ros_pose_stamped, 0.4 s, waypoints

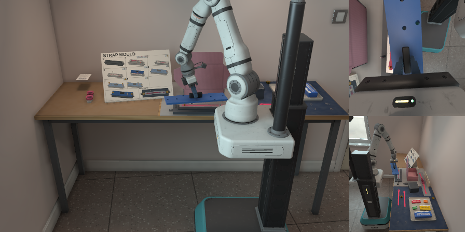R 259 -273 128, -28 -6 -96, -20 98 0, 18. Base. Camera 316 1377 839, 3 -89 -45, -100 -3 -1
pose: {position: {x: 0.2592, y: -0.2729, z: 0.1284}, orientation: {x: 0.098, y: -0.985, z: 0.014, w: 0.143}}
gripper: {position: 0.0178}
base: {forward: 0.0000, left: 0.0000, turn_left: 0.000}

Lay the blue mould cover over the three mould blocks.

pose: {position: {x: 0.2183, y: -0.2791, z: 0.1087}, orientation: {x: 0.008, y: -0.989, z: -0.002, w: 0.147}}
gripper: {position: 0.0084}
base: {forward: -0.0001, left: 0.0000, turn_left: 0.000}
